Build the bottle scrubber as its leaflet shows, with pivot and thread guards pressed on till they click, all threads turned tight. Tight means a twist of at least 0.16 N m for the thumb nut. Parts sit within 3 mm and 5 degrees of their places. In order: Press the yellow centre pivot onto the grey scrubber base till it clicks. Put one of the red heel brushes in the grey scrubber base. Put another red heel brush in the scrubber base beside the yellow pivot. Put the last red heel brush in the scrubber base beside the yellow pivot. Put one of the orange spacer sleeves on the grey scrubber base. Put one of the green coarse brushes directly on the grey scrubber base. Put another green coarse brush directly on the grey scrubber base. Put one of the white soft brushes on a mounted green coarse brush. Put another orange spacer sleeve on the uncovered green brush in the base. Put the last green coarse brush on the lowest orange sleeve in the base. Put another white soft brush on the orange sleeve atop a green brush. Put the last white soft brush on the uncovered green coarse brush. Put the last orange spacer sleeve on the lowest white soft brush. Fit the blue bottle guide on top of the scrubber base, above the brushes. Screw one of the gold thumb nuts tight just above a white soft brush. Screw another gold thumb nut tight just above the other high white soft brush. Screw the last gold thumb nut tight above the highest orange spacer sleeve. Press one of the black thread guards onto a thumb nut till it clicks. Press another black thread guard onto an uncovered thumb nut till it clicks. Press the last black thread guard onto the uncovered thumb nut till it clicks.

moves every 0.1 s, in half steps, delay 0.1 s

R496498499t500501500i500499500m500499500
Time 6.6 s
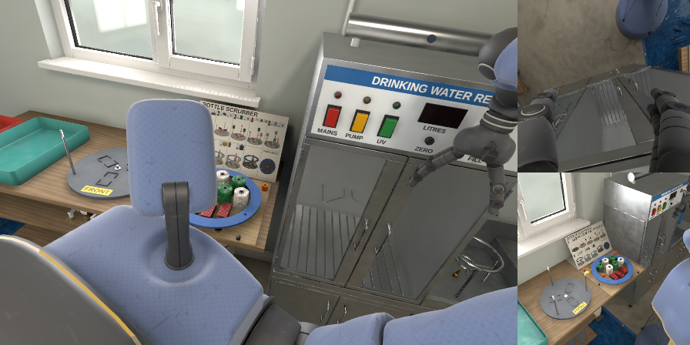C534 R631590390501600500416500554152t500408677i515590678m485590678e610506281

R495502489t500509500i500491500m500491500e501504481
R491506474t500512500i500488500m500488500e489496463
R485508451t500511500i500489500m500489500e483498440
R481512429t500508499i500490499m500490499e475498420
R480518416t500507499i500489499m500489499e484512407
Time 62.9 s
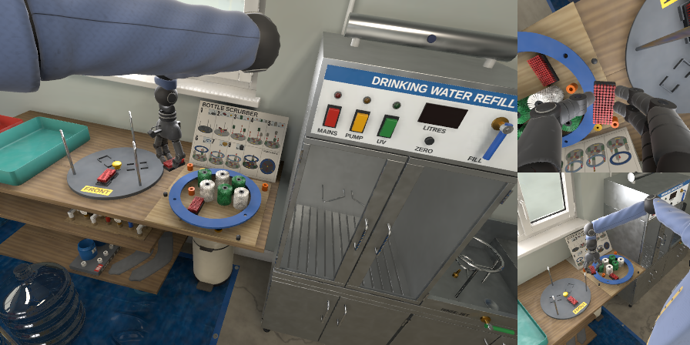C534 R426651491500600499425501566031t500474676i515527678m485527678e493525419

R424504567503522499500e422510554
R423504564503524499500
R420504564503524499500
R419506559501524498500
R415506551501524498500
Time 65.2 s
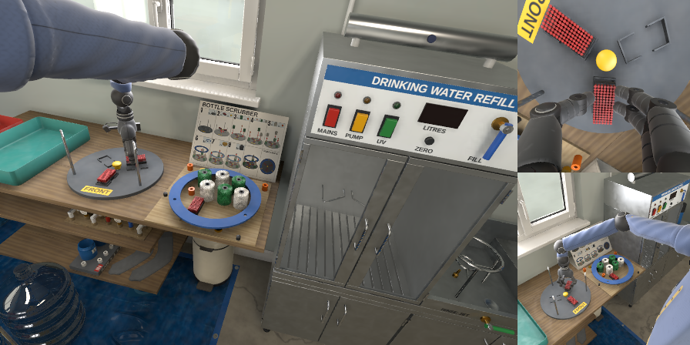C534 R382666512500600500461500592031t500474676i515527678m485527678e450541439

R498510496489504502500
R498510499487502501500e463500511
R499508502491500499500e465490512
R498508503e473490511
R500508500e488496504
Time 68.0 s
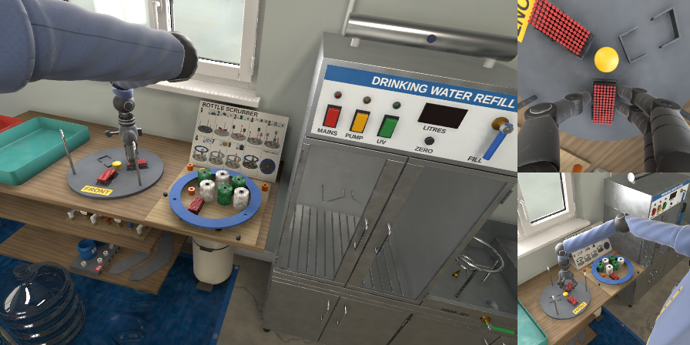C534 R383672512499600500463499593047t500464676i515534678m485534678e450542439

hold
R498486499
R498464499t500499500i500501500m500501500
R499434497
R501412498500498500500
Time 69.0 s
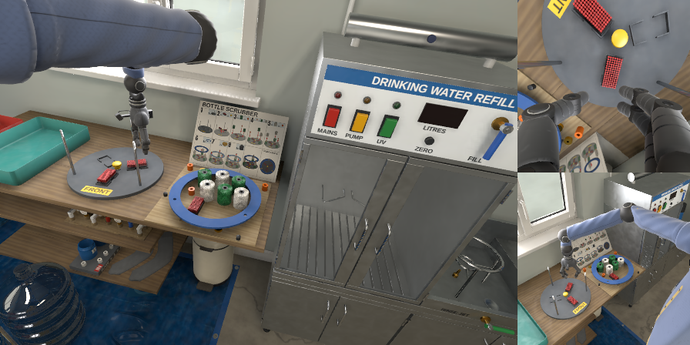C534 R400652511500600500445500584049t500463676i515535678m485535678e466528435

R585500439500468500500e588484456
R580500431500470500500e585486453
R574500430498472499500e580484450
R574500430498472499500e576486448
R573500428497472501500e573486446
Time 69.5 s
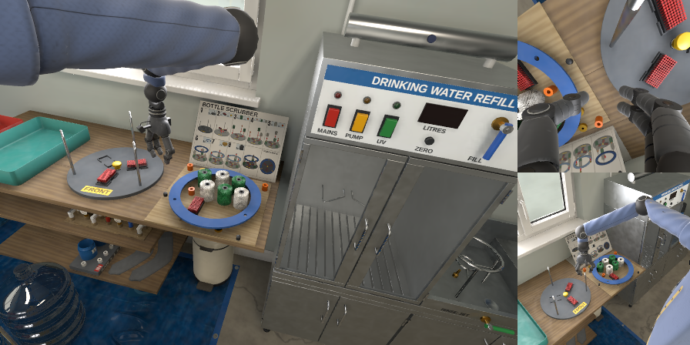C534 R423652493500600501423500564049t500463676i515535678m485535678e490523421

R574500427497472501500e575484440
R575502428500472500500e569488441
R575500428500472500500e567490437
R574500430500472500500e564488434
R573506428498472499500e558492436
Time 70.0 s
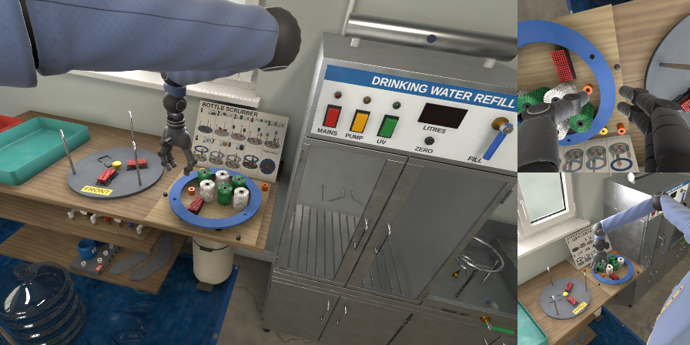C534 R444652474500600501409500541049t500463676i515535678m485535678e510519403

R573512428498472499500e559492431
R567526434500474500500
R556544446500478500500
R535546463498486499500
R514538483
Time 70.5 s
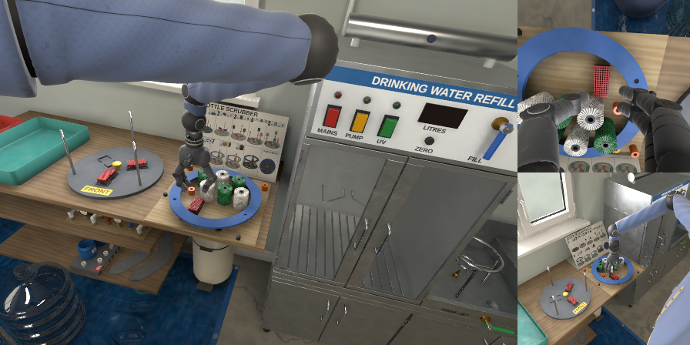C534 R460661458500600500402500520049t500463676i515535678m485535678e521521388

R501524496
R498510499500500500500
hold
hold
hold
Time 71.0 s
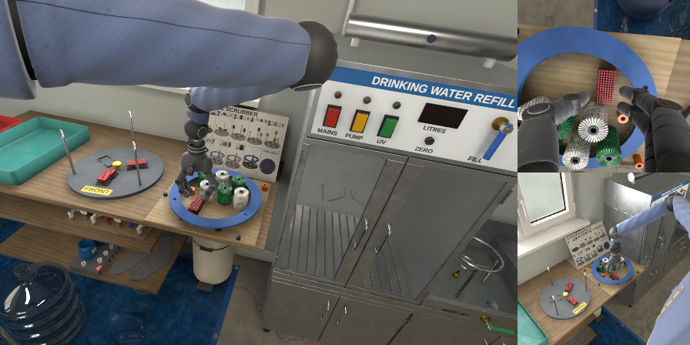C534 R461664458500600500402500519049t500463676i515535678m485535678e521522388

hold
hold
R496498499
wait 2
R498514499
R498530499
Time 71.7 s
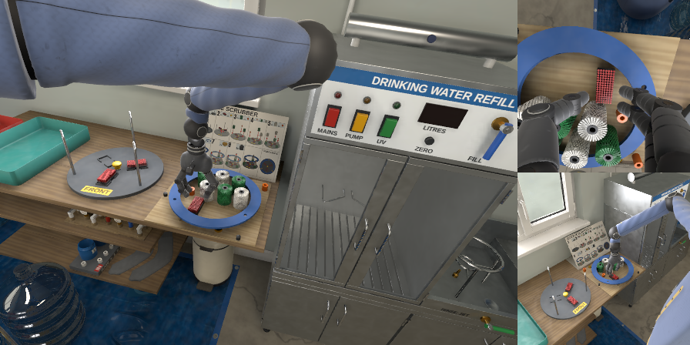C534 R461665458500600500402500519049t500463676i515535678m485535678e521523389

R499538497
R499536497e493514507
R497530498e492510509
R497524498e494510506
R499514497e501504498
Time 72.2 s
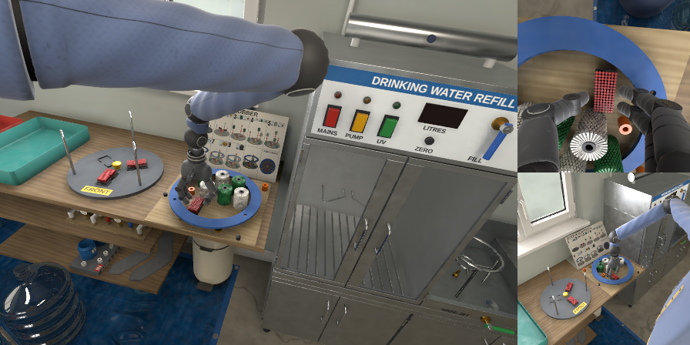C534 R461674458500600500402500519049t500463676i515535678m485535678e518527391

R499504497
hold
Rt500504500i500496500m500496500
Ri500495500m500495500
Rt500504500i500495500m500495500
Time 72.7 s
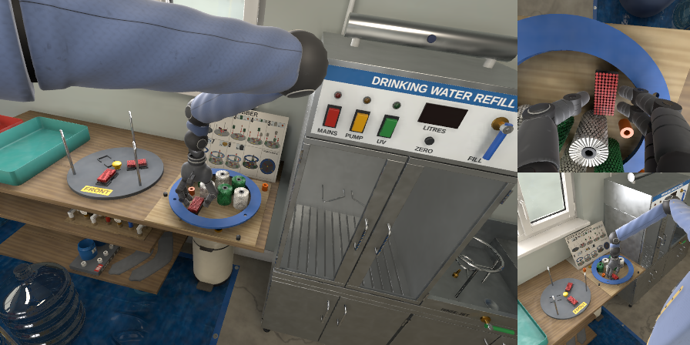C534 R461674458500600500402500519044t500466676i515532678m485533678e519527391

Rt500504500i500495500m500495500
Rt500504500i500495500m500495500
Rt500504500i500495500m500495500
Rt500504500i500495500m500495500
R498500499t500502500i500498500m500499500
Rt500507498i500495498m500495498
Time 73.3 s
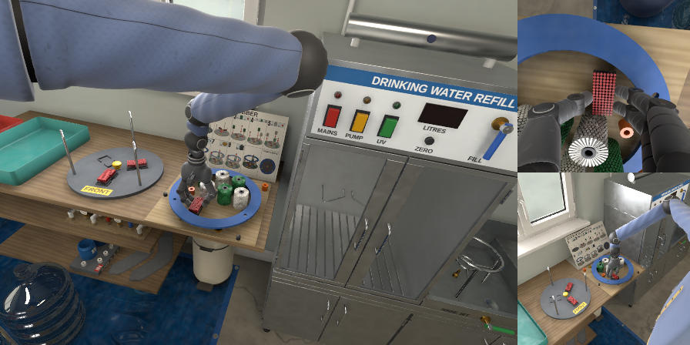C534 R461674458500600500402500519033t500471677i515526678m485526678e519527391

Rt500513496i500491497m500491497
Rt500515495i500489496m500489496
Rt500515495i500489497m500489497
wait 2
R498478499
R497454501500498500500
R492430504
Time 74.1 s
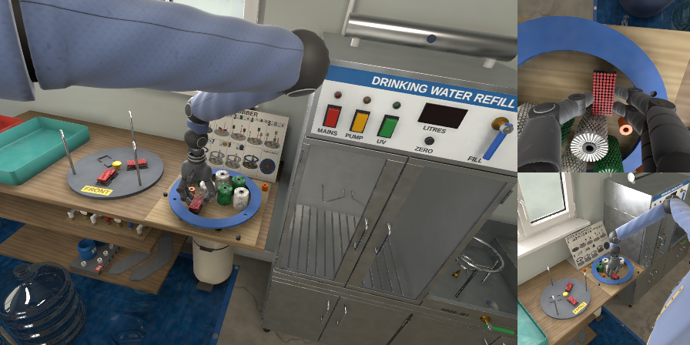C534 R461669458500600500402500519032t500472676i515526678m485526678e520525390

R483414510500494500500e507458497
R465418530500488500500
R449434547498484499500
R435458560498480499500
R428476567500478500500
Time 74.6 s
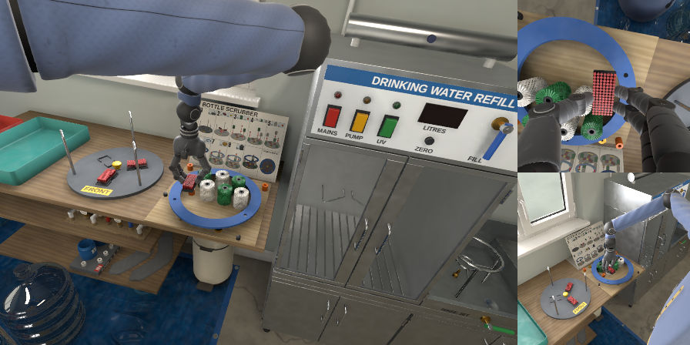C534 R450651468500600500400500507032t500472676i515526678m485526678e515517398

R425492568500476500500e435496574
R424500567500476500500e426498578
R424504567501476498500e423502574
R426504566501476498500e426506566
R426504566500476500500e425506560
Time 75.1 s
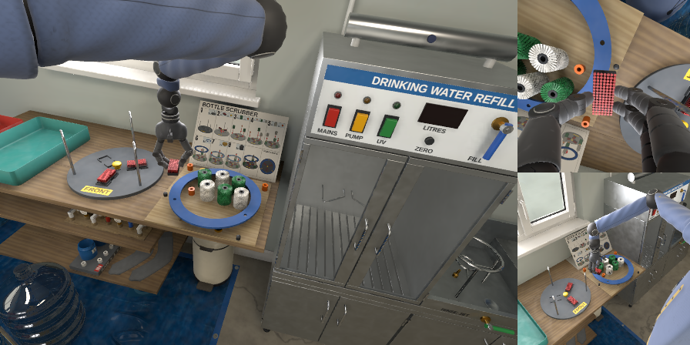C534 R430651488500600500401500484032t500472676i515526678m485526678e495517418

R425502568502476501500e422502558
R424504567503476499500e414500560
R424508562501476498500
R420504562503476499500
R416506557502476501500
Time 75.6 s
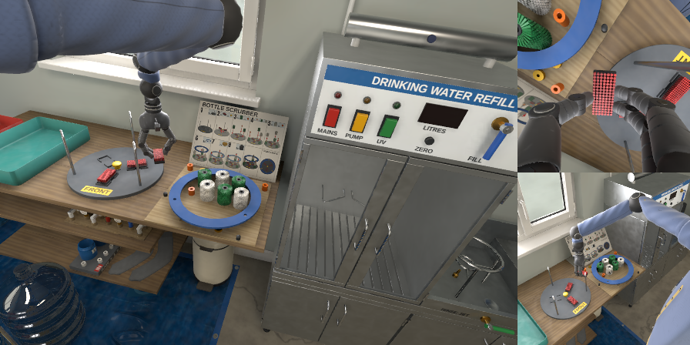C534 R409652506500600500408500461032t500472676i515526678m485526678e471518433

R411504549502474501500
R407504541503474499500
R404506531503474499500e409504535
R401508522501474498500e404502531
R399508514501476498500e408504525
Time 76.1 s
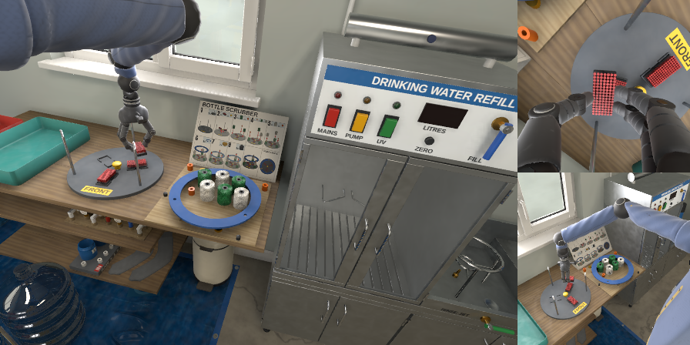C534 R383653517500600500421500439032t500472676i515526678m485526678e445520444

R400508505502476501500
R399514499502476501500
R402520499502476501500
R412534498501480498500
R429546498501484498500
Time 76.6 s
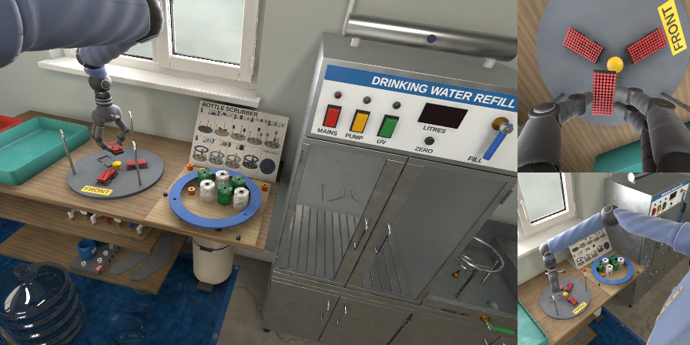C534 R357659519500600500436500423032t500472676i515526678m485526678e422524448

R456544497502490501500
R482532498502496501500
R497516498
hold
R499500497
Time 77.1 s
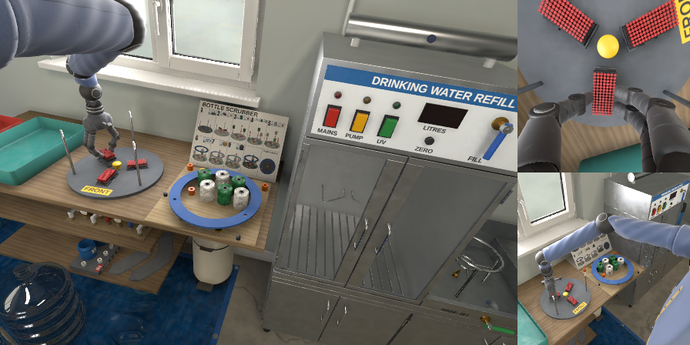C534 R351666519500600500440500420032t500472676i515526678m485526678e415529448

hold
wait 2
R499500497
hold
R501500498
hold
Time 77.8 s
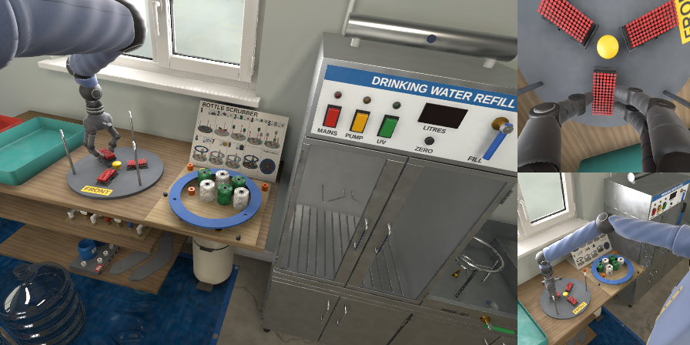C534 R351666518500600500440500420032t500472676i515526678m485526678e416529448

hold
hold
R498502496501500498500
R498506496504502493500
R496510495505502489500e470500501
R494510494505500489500e467498502
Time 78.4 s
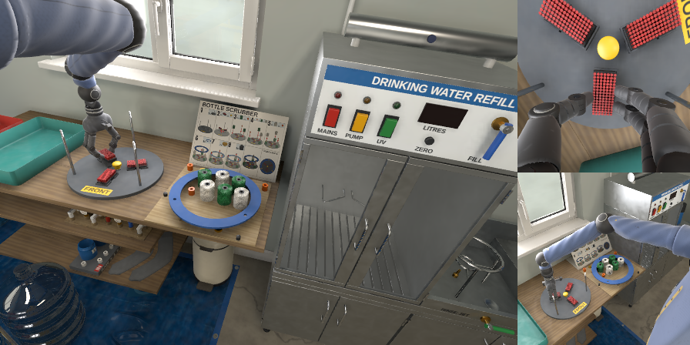C534 R351668518504600502439504421032t500472676i515526678m485526678e413529448

R495510497507500490500
R498510499
R497510498
R496506499
R493504500
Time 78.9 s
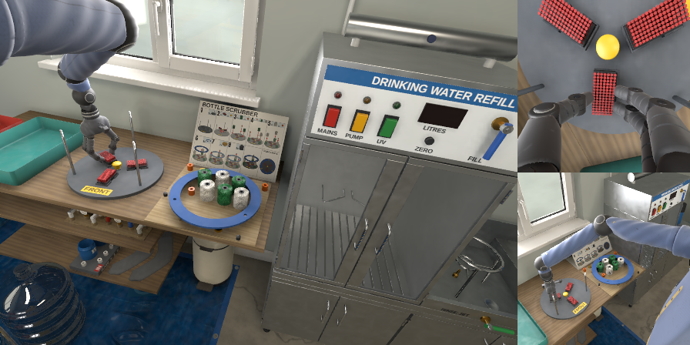C534 R351670518508600505439509421032t500472676i515526678m485526678e410530448

R496502499503500502500
R501502496504500505500
R500502493504500505500
R497502493499500504500
R498502496493500507500
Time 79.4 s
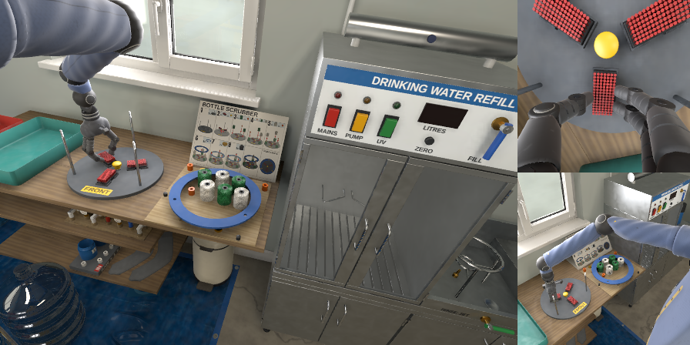C534 R350671518505600507439508421032t500472676i515526678m485526678e414530448

R502504501486500510500
R502508501
R500508500
R500504500500500500500
hold
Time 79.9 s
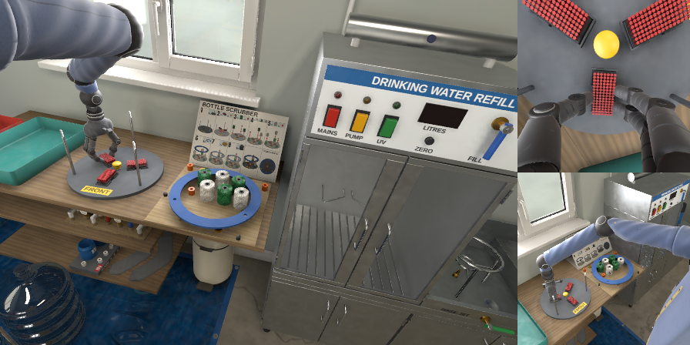C534 R351672518501600500439501421032t500472676i515526678m485526678e413533448

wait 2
Rt500507498i500494498m500494498
Rt500499500i500499500m500499500
Rt500498500i500502500m500502500
Rt500498500i500503500m500503500
Rt500497500i500504500m500504500
Rt500494500i500507500m500507500
Rt500495500
Rt500497500
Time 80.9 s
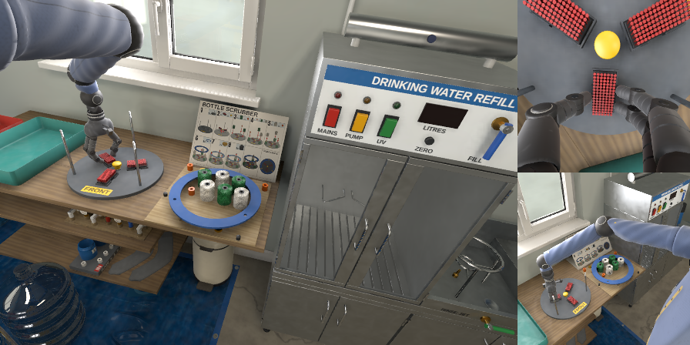C534 R351672518501600500439501421044t500466676i515532678m485532678e413533448

hold
hold
R499490497
R499470497
R501450498502506501500t500504500i500495500m500495500
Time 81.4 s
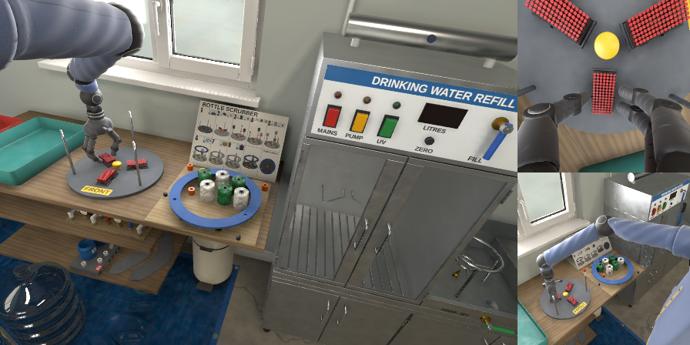C534 R351669518501600500439501421048t500464676i515535678m485535678e415531448

R508436498502514501500
R530444499502522504500t500504500i500495500m500495500
R554470498502530504500t500504500i500495500m500495500e571484492
R573494499504534505500t500504500i500495500m500495500e577496489
R576500498504534505500t500504500e581504485
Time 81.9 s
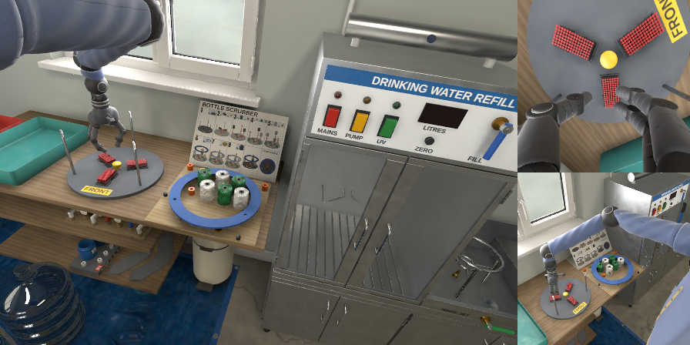C534 R362658518498600504422501437035t500470676i515527678m485527678e432524447

R579502498505534503500t500501500i500498500m500499500
R579504498505534503500t500506499i500495499m500496499
R580504499505534503500t500501500i500499500m500499500
R580506499505534503500t500504499i500496499m500496499
R579506498506534502500t500499501i500502501m500501501
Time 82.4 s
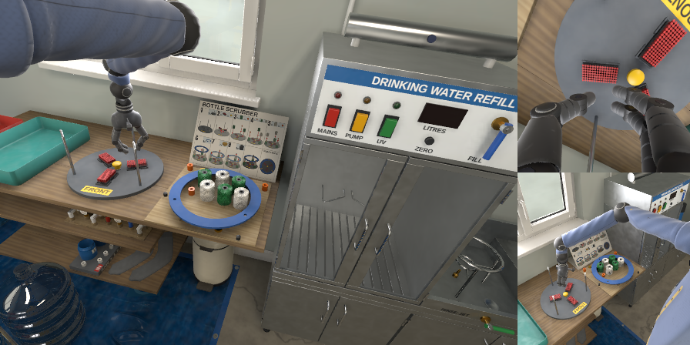C534 R385659518497599510406500466027t500474676i515523678m485524678e455527440

R580504499507534500500e565504472
R582504497506534502500e563502471
R582504497506534502500i500501500m500501500e558508472
R579504498507534500500e552508473
R579506498507536500500e551508472
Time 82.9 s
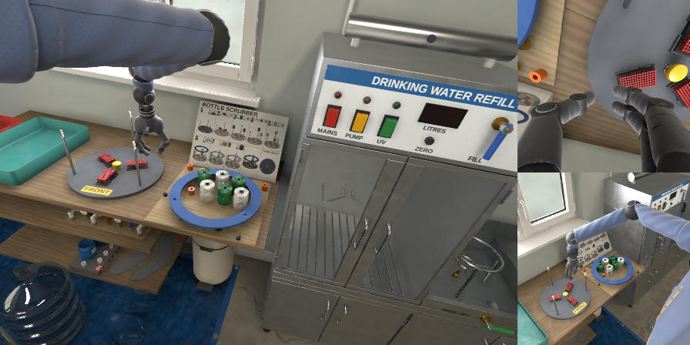C534 R408660518500599516400500499029t500473677i515525678m485525678e472528432

R580504499507536500500e548508472
R580504499507534497500
R576504498507534497500
R575506500507534497500
R572512498507534497500
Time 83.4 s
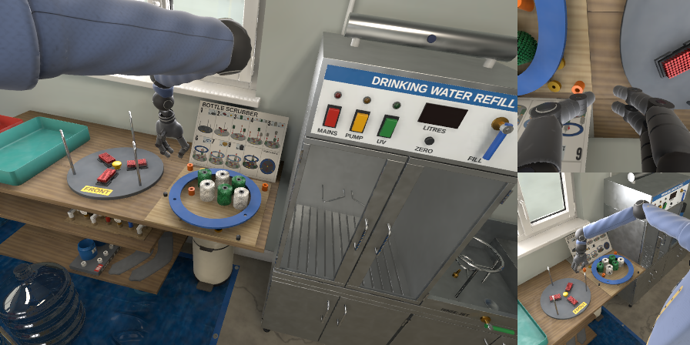C534 R431661519507597521405500533029t500473677i515525678m485525678e484531424

R562514498507532497500e516512487
R546514500505526496500e507506493
R524514500504516498500
R508512498504508498500
R501506498501504498500
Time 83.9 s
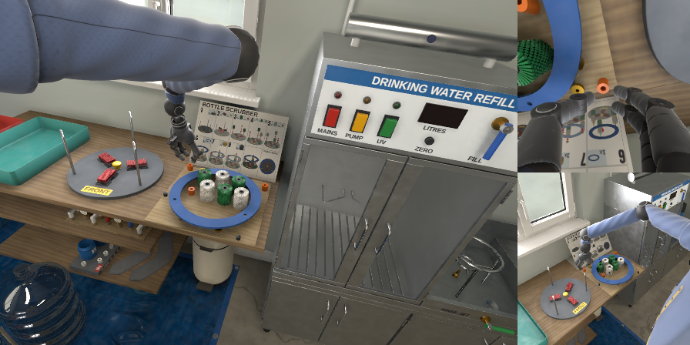C534 R442665519513596523414500551029t500473677i515525678m485525678e487533421

hold
hold
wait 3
R497498498
hold
hold
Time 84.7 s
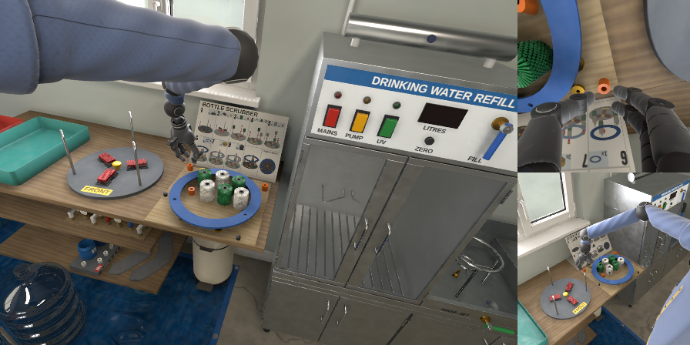C534 R442665519514596523414500552029t500473677i515525678m485525678e487533422

hold
R501512498
R502524497
R502534497
R501534498
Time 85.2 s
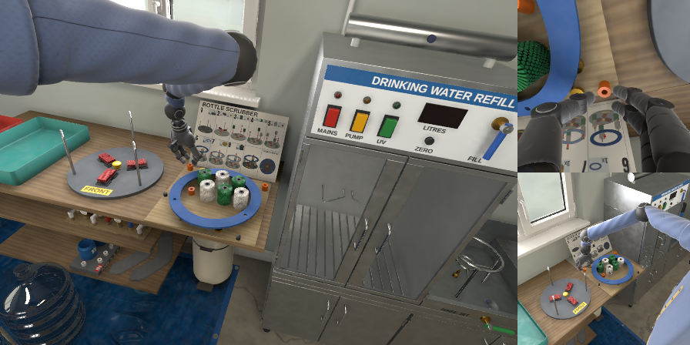C534 R442670519514596523414500552029t500473677i515525678m485525678e486536422

R498530499
R497522498
R498510499
hold
hold
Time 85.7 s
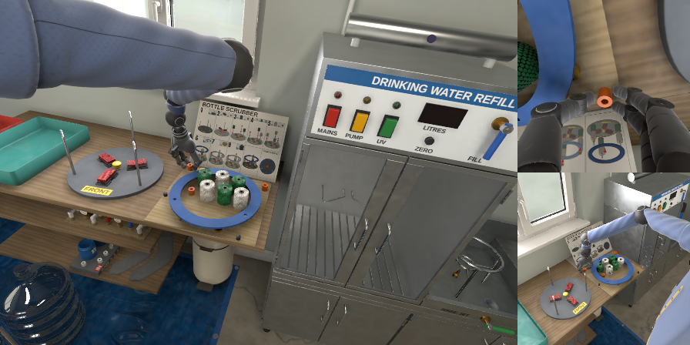C534 R442675519514596523414500552029t500473677i515525678m485525678e484539422

Rt500505500i500495500m500496500
Rm500495500
Rt500505500i500494500m500495500
Rt500505500i500494500m500495500
Rt500505500i500494500m500495500
Rt500501500i500498500m500499500
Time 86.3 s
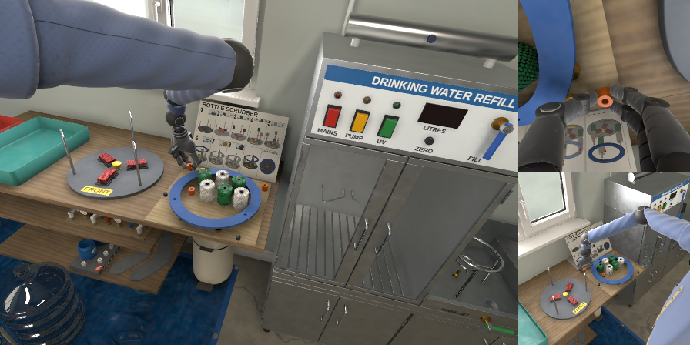C534 R442675519514596523414500552017t500479677i515518679m485520679e484539422

Rt500504498i500497498m500497498
Rt500508496i500495497m500494497
Rt500511496i500492497m500492497
hold
Ri500493498
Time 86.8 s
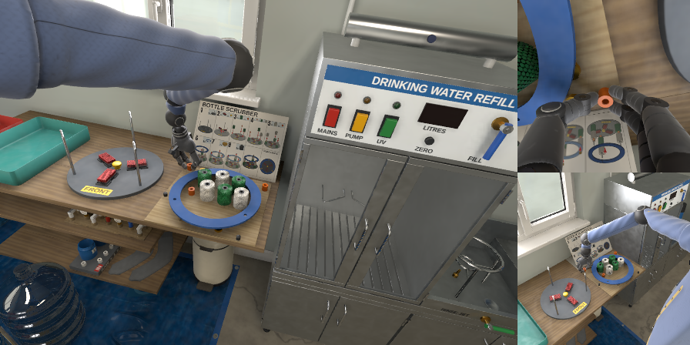C534 R442675519514596523414500552015t500481676i515517678m485519678e484539422

hold
hold
R498480499
R494456498e510472500
R474436506500496500500e498464511
R451430515500492500500e486464517
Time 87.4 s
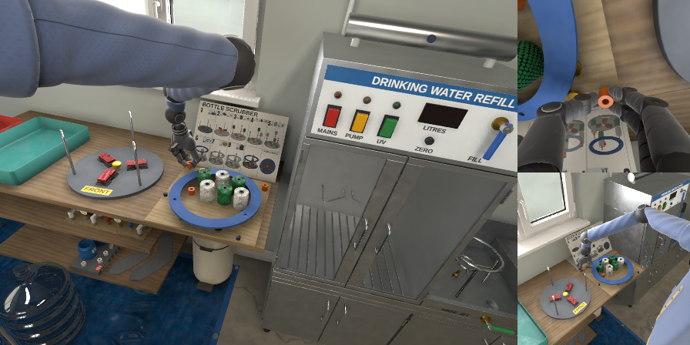C534 R441669519514596523414500551015t500481676i515517678m485519678e485534422

R434432523500490500500e469468528
R427438526498490499500
R422442527498490499500
R422446527500490500500
R420446528500488500500
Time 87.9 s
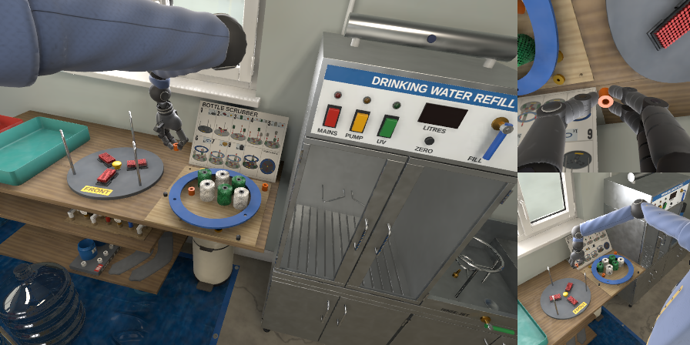C534 R422651526511596524410500543015t500481676i515517678m485519678e476526430

R419446527498488499500e443470534
R419446527500490500500e440472535
R419444527500490500500e444472530
R420446525500488500500
R419446527501488498500
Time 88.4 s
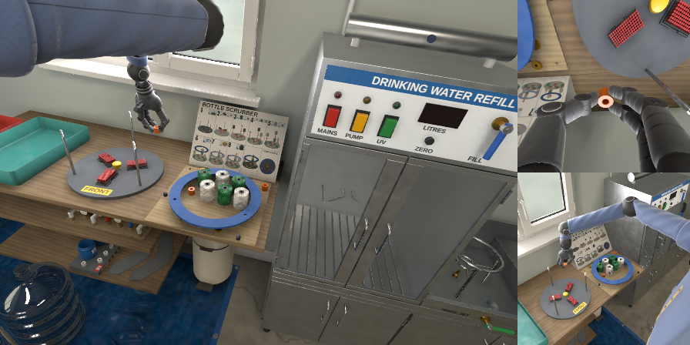C534 R401636534508596525406500533015t500481676i515517678m485519678e461519438

R419446527501488498500
R419446527500490500500
R423452525500490500500e434476523
R428460524500490500500e436478519
R447474517500492500500e448486516
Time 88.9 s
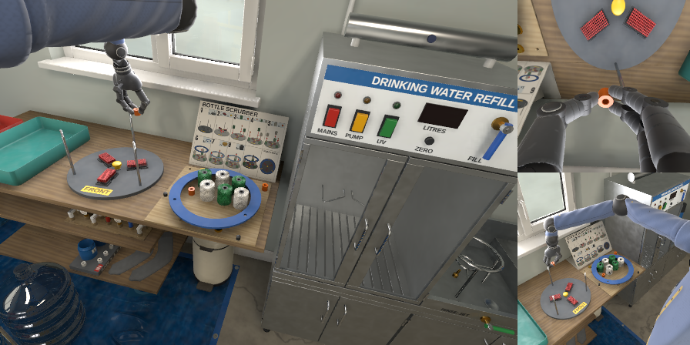C534 R379622542506596526403500522015t500481676i515517678m485519678e443512445

R467490509
R484498502502498501500
hold
R498500499
hold
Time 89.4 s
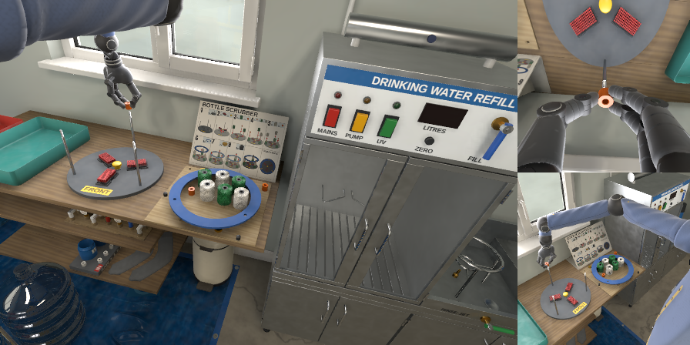C534 R373619545505596526402500519015t500481676i515517678m485519678e440511446

hold
R499504497499500502500
R501508496495500504500
R502510497494500506500
R501510498
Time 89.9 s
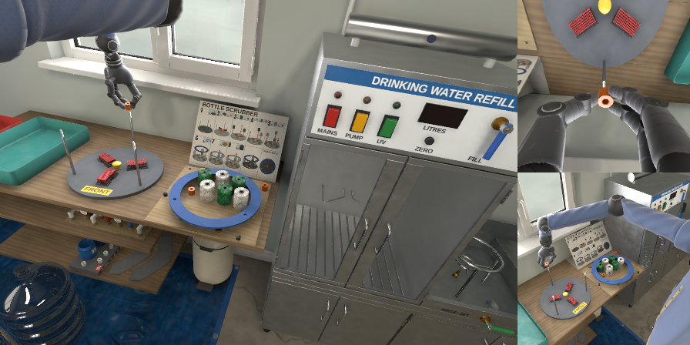C534 R373621544503597524402498519015t500481676i515517678m485519678e440513446

R499510497499500502500
R498508496
R498508496
R499510497
R499510497
